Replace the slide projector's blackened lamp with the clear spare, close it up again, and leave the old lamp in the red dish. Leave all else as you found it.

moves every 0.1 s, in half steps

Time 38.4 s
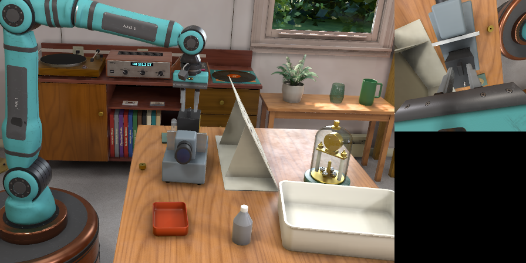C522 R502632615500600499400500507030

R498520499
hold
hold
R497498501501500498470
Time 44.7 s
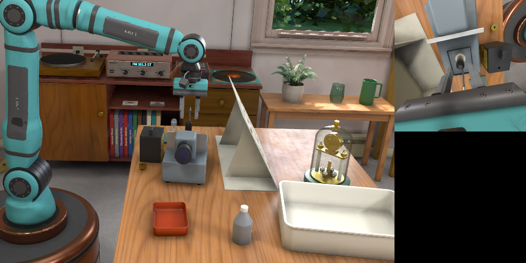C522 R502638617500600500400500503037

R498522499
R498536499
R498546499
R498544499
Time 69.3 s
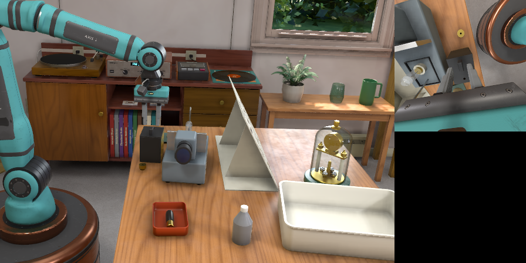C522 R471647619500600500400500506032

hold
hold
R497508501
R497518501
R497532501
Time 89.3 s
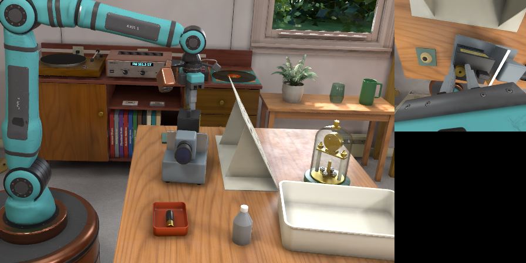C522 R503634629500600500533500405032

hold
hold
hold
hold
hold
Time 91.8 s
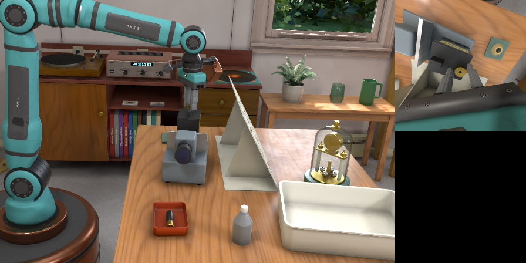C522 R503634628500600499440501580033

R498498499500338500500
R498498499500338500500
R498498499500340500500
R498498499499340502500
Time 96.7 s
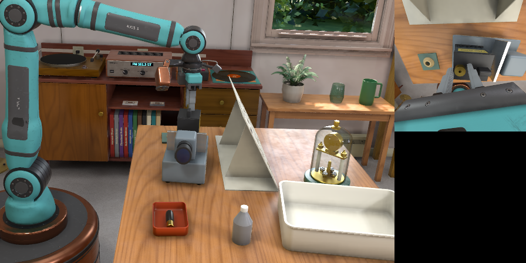C522 R503634628500600500522500402033

hold
hold
hold
R498498499500476500500
R498498499500450500500
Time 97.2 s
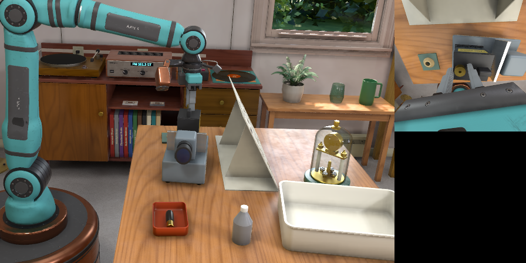C522 R503634628500600500525500403033

R498498499500410500500
R498498499500378500500
R498498499500356500500
R498498499498344499500
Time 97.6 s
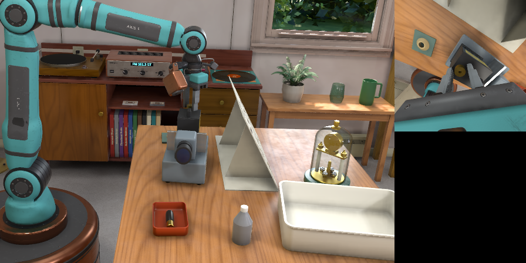C522 R503634628500600500576500435033

R498496499498340499500
R497496501501338498500
R497496501500338500500
R498498499500340500500
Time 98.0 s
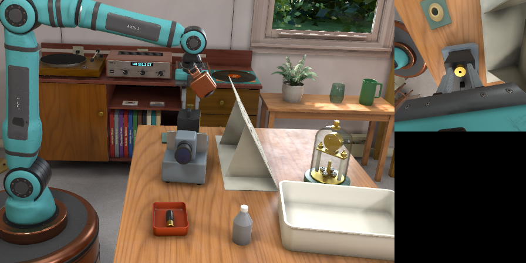C522 R503634628500600500599500513033

R498498499500340500500
R498498499500340500500
R498498499501338498500
R498498499501338498500
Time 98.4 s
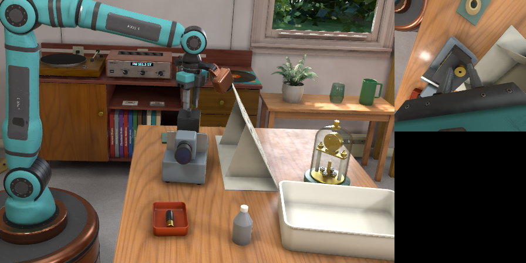C522 R503634628500600500557501582033

R496498498501338498500
R496496498500340500500
R498496499500340500500
R498496499500340500500
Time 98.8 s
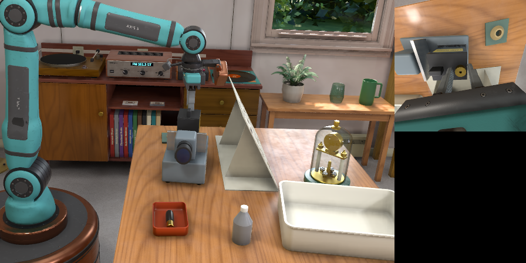C522 R503634628500600499477501597033

R498498499500338500500
R498498499500338500500
R498498499499338502500
R498498499499340502500
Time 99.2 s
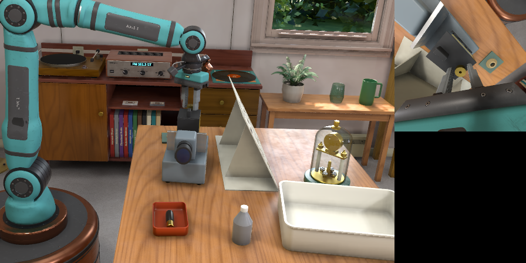C522 R503634628500600499412501548033

R498498499499340502500
R497498501500340500500
R497498501500338500500
R498498499500338500500
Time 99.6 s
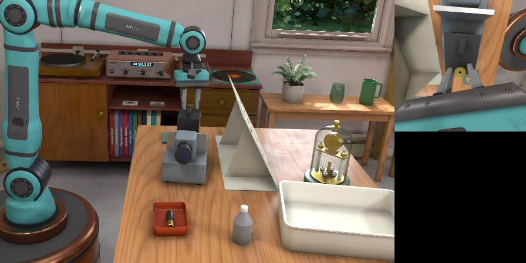C522 R503634629501600500406501467033

R498498499499338502500
R498498499499344502500
R498498499499362502500
R498496499500390500482
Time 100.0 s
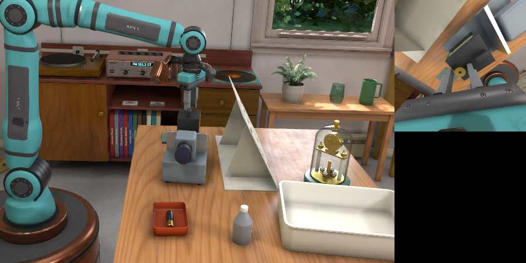C522 R503634628500600500457500410033

R498496499500428500500
hold
hold
hold
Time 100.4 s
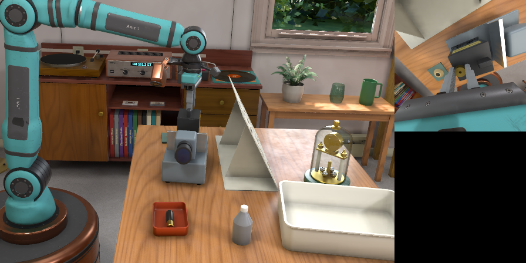C522 R503634628500600500479500402023

hold
hold
R498496499500522500500
R498496499500550500500
R498498499500590500500
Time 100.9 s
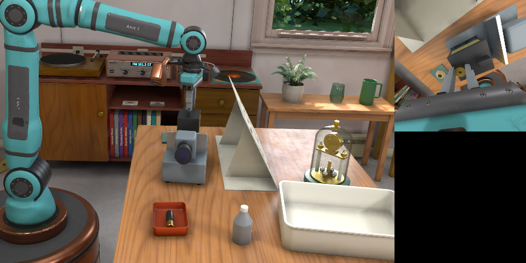C522 R503634628500600500467500406023

R496498498500622500500
R496498498500644500500
R496498498500654500500
R496498498500660500500
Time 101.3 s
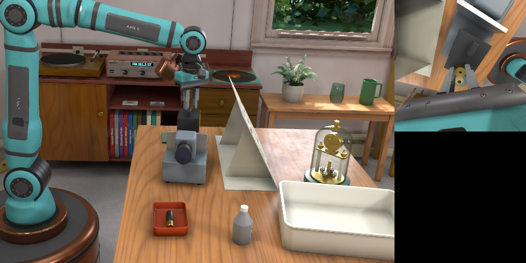C522 R503634628500600500413500451023

R498498499500660500500
R498498499500662500500
R498498499500660500500
R498498499500662500500
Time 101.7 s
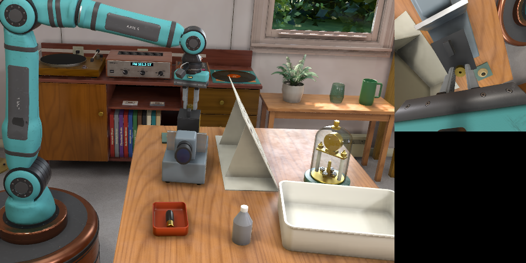C522 R503634628500600500405500532023

R498498499500660500500
R498498499500662500500
R498498499500660500500
R498498499500662500500
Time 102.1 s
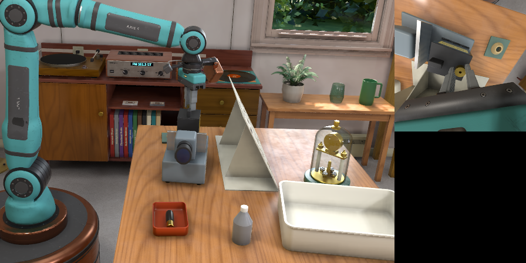C522 R503634628500600500460500592023

R498498499500660500500
R498498499500662500500
R498498499501662498500
R498498499501662498500
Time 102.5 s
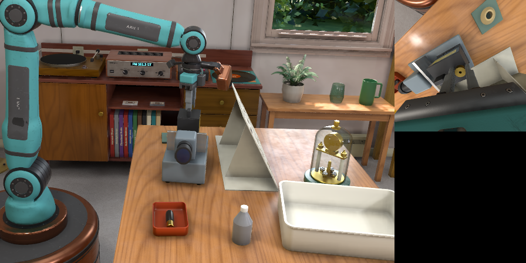C522 R503634629500600500542500591023

R498498499500660500500
R498498499500660500500
R498498499500660500500
R498498499500662500500
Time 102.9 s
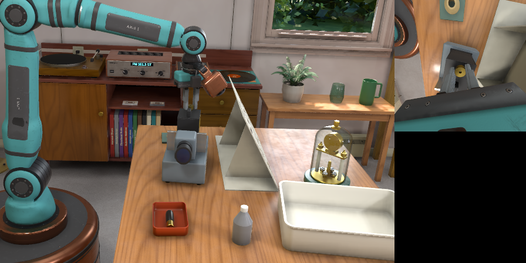C522 R503634629500600500595500530023

R498498499500662500500
R498498499500662500500
R498498499500660500500
R498498499500660500500
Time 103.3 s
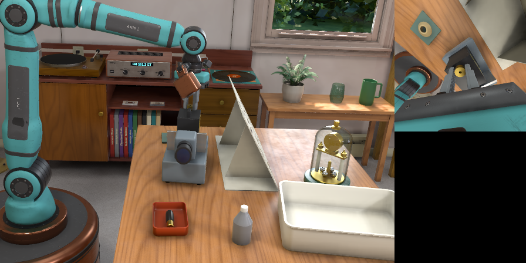C522 R503634629500600500586500449023

R498498499500656500500
R498498499500638500500
R496498498500612500510
R496498498500574500500
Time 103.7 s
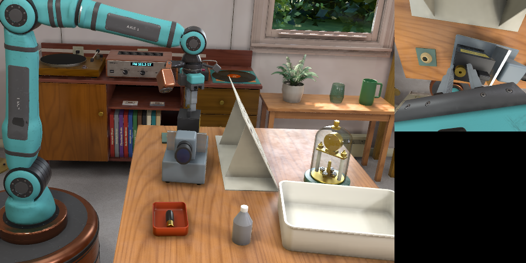C522 R503635629500600500532500405033

hold
R498496499
hold
hold
hold
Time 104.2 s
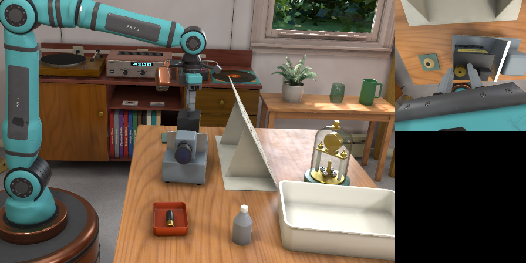C522 R503634628500600500521500402033

R498498499500474500500
R498498499500448500500
R498498499500408500500
R498498499500380500500
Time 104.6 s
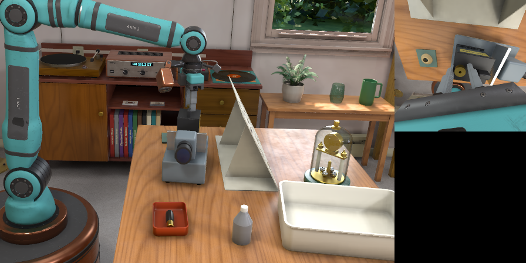C522 R503634628500600500540500408033

R498498499498360499500
R498498499498350499500
R498498499498346499500
R496496500500346500500
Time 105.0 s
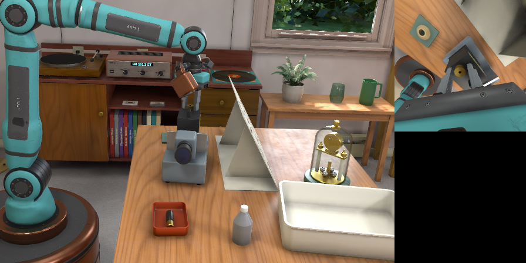C522 R503635628500600500587500450033

R496498500500346500500
R496498500500346500500
R498498499500346500500
R498498499500346500500
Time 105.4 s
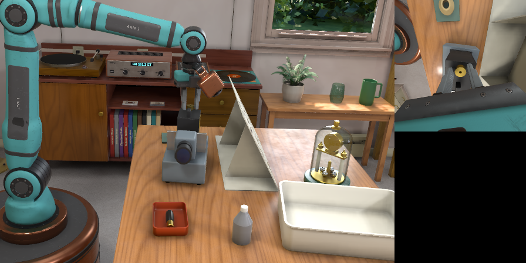C522 R503635628500600499593501538033

R498496499500346500500
R498496499500346500500
R498496499500346500500
R498498499502346501500
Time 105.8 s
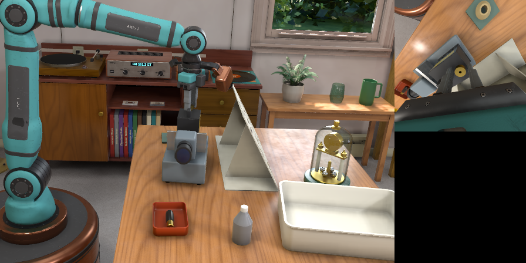C522 R503634628500600499537501593033

R498498499502346501500
R498498499502346501500
R498498499500346500500
R498498499500346500500
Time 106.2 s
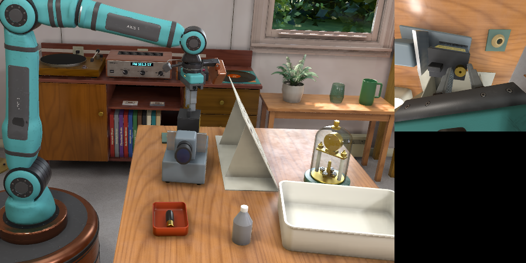C522 R503634628500600499459500591033

R498498499500344500500
R498498499500344500500
R498498499502346501500
R498496499500346500500
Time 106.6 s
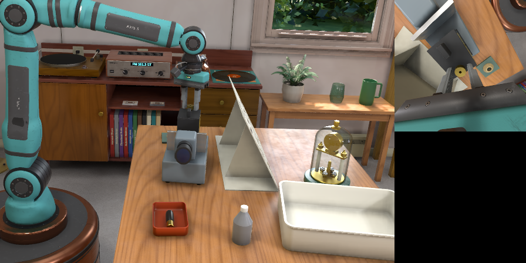C522 R503635628500600499406501534033

R498496499499346502500
R498496499499346502500
R498498499499346502500
R498498499500346500500
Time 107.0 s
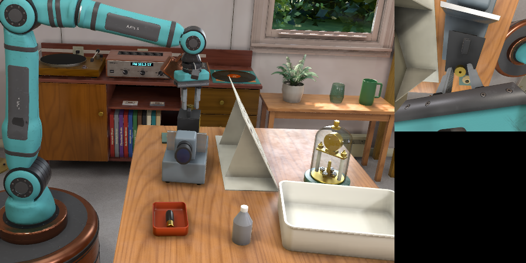C522 R503634628500600500410500456033

R498498499500358500500
R497498501500378500482
R497498501500412500500
R497498501500448500500
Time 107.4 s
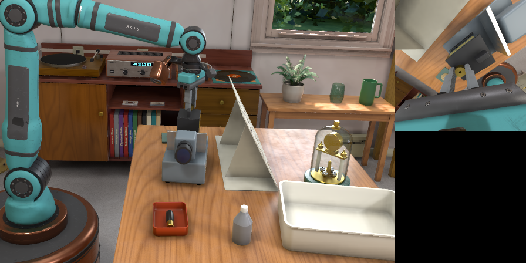C522 R503634628500600500458500409023

hold
hold
hold
R498498499500500500504
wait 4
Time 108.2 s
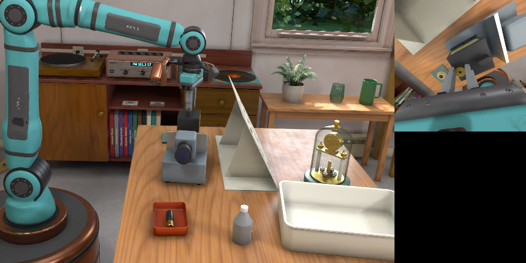C522 R503634628500600500468500405023

R498498499500522500500
R498498499500550500500
R496498498500590500500
R496498498500620500500
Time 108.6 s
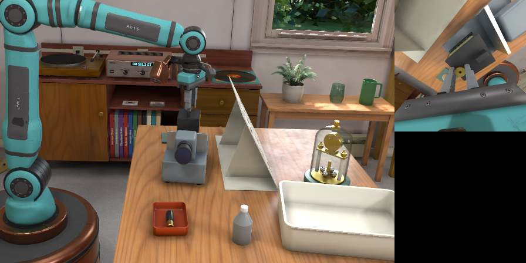C522 R503634628500600500450500413023

R496498498500640500500
R496498498500650500500
R498498499500654500500
R498498499500654500500
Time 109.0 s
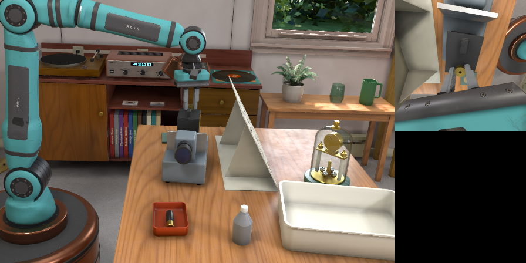C522 R503634628500600500402500480023

R498498499500654500500
R498498499500654500500
R498498499500656500500
R498498499501656498500
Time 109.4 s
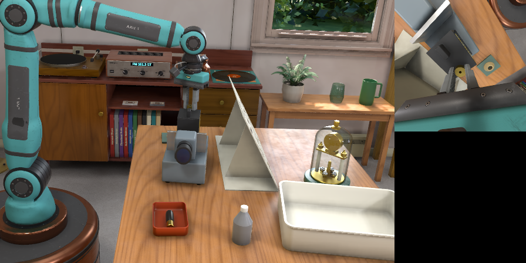C522 R503634628500600500412500548023

R498498499501656498500
R498500499501656498500
R498500499501656498500
R498502499500656500500
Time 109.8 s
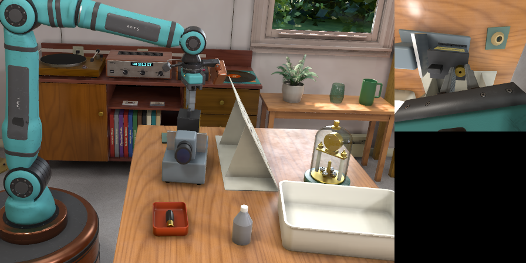C522 R503634628500600500484500599022

R498502499500656500500
R498502499500656500500
R498502499500648500500
R498502499500630500500
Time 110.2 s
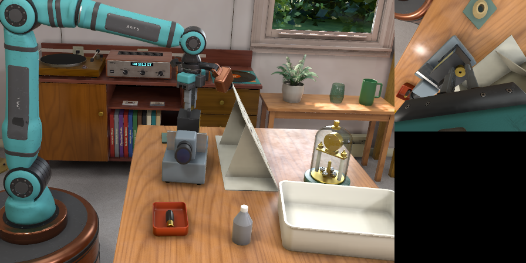C522 R503635629500600500560500580022

R498502499500602500500
R498502499498566499500
hold
hold
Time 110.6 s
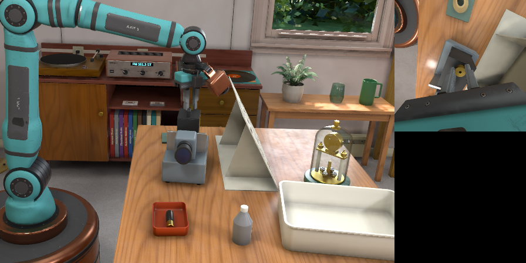C522 R503635629500600500583500555022

hold
R498502499500504500500
hold
R498502499500502500512
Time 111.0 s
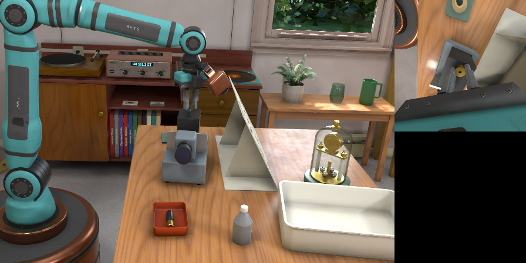C522 R503635628500600500584500554023

R498500499
R498494499
R496480498
R496464500
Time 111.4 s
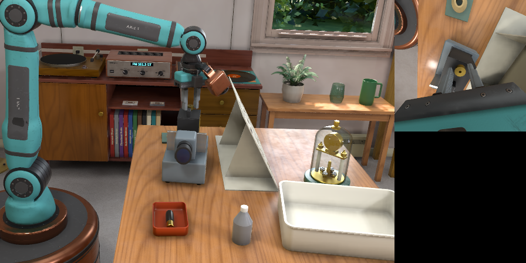C522 R503634628500600500585500553034

R492440499
R485414500
R470392500
R457380499
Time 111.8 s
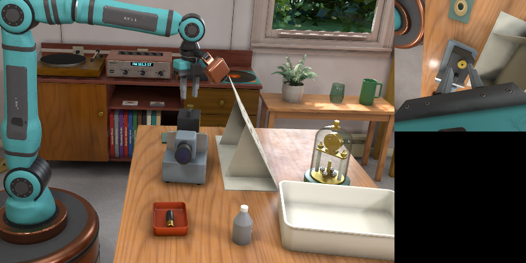C522 R501622628500600500585500553034

R450380501
R452394499500500500530
R461418499
R472442499
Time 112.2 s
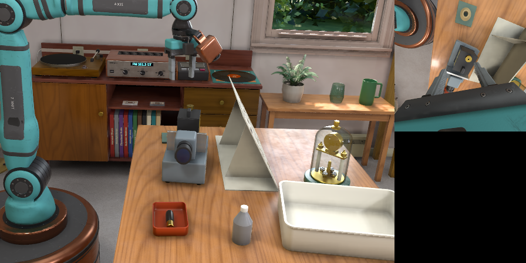C522 R494607628500600500585500553064

R483468499
hold
hold
hold
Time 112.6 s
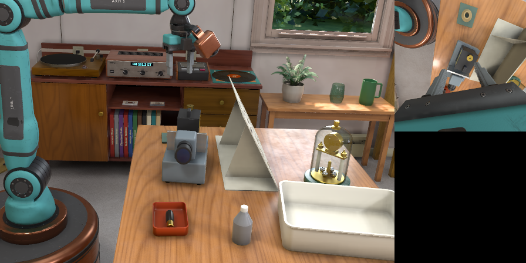C522 R493604628500600500585500553064

hold
hold
hold
hold
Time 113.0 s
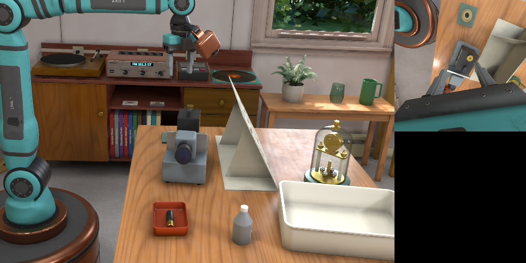C522 R493604628500600500585500553064

hold
hold
hold
hold
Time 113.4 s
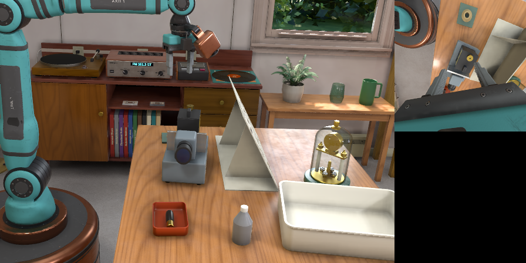C522 R493604628500600500585500553064

done
